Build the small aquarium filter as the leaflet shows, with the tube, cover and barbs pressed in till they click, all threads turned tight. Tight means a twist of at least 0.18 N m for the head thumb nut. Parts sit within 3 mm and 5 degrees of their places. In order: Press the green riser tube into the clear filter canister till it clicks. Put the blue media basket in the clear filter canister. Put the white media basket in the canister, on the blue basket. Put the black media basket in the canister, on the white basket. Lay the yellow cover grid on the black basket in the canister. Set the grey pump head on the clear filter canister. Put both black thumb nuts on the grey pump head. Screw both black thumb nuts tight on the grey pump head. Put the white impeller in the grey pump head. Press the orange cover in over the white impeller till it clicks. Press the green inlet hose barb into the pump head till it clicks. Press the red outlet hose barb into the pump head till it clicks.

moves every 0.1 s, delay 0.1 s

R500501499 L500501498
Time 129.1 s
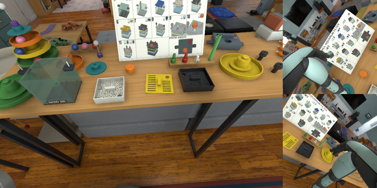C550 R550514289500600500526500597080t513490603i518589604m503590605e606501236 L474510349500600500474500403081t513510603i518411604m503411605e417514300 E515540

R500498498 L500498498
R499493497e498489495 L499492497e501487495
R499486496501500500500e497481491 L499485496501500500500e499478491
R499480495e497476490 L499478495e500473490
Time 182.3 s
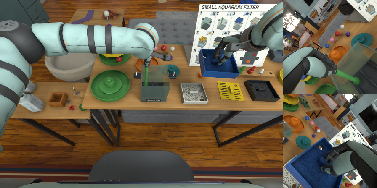C557 R567583333500600500501500600007t515528605i520549605m507547604e627537264 L505604350500600500492500400000t512460603i520456605m505456605e430552311 E500554

L498510499
L498511499t503480489i496511495
L499509499t502491495i496505498m500505498
L499507499t502495497
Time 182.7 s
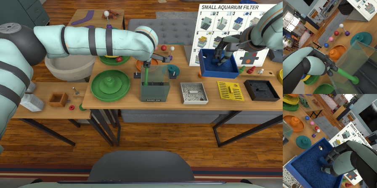C557 R567583334500600500501500600007t515528605i520549605m507547604e626537264 L505606350500600500492500400000t513444596i520463603m504466599e430554311 E500554

L498507498i497506497m500501500
L498507498t501498499i498506497m500499501
Lt502497498i499507496m500499501
Li499507496m500499501
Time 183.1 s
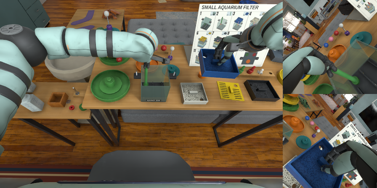C557 R567583334500600500501500600007t515528605i520549605m507547604e627538265 L505607350500600501492501400000t513443595i518461603m504467598e430554311 E500554

hold
Li498505498
L499508499
L498510498
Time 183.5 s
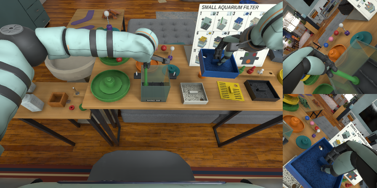C557 R567583334500600500501500600007t515528605i520549605m507547604e627537264 L505607350500600501492501400000t513443596i520463602m504469597e430554311 E500554

Rt499517494 L498512498
L498514499
L499515499
L499516499m500494506
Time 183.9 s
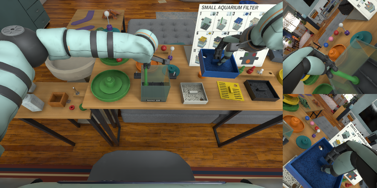C557 R567583334500600500501500600007t514528605i520549605m507547604e627538265 L505608351500600501491501400000t513444596i520463603m505473593e431555312 E500554

L498516500t502496497
Lt502495497i497504498
hold
Lt502495497i497505497m503490509
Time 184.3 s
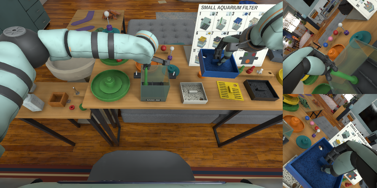C556 R567583334500600500501500600007t514528605i520549605m507547605e626538266 L506608351500600501491501400000t513445596i519463603m501475591e430556312 E500554

Lt502496498i498505497m503489510
Lt503496497
Lt502503502i501502498m501485512
Lt500510507i503498500m500482514
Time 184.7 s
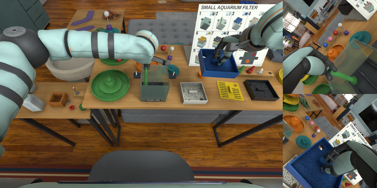C556 R567583334500600500501500600007t514528605i520549605m507547604e626538266 L506608351500600501491501400000t512444596i518463602m504476591e430556312 E500554

Lt499515509i503495501m500480515
Lm500480515
L497514501i501496501m499481514
L497509500t498520507i502493502m500476515
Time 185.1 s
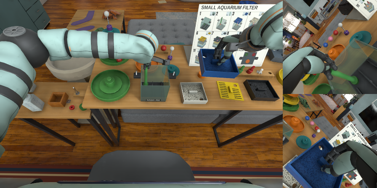C556 R567583334500600500501500600007t514528605i520549605m507547605e626538266 L506608351500600501491501400000t513447599i521460602m504475592e430555312 E500554

L498502500t499530506i502485502m500468514
L497492501t499532506i500481502m499465513
L496481500t498536505i500483501m500467511
L493470497t498535503m501473506
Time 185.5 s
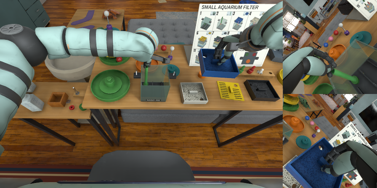C557 R567583334500600500501500600007t514528605i520549605m507547605e626537264 L505604350500600500492500400002t514462603i522444605m504451603e429552311 E500554

R496499497 L488461494t499520500i498496501m501491501
R487499497 L476461491t500505500m501499500
R476499500 L465468490500499500500t500498500
R465497504500499499500 L456478490t500496500
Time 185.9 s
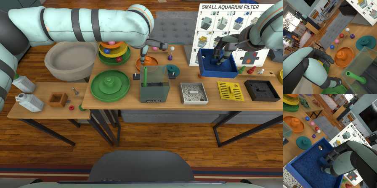C557 R563583333500600500501500600007t514528605i520549605m507547604e624538269 L497588348500600501492501400038t512487605i520437606m505436606e419542308 E500554

R457495506 L452486491500499500500
R453494506 L450492490
R452494505499499499500m498490495 L450496488499499500500
R452495504 L450499487
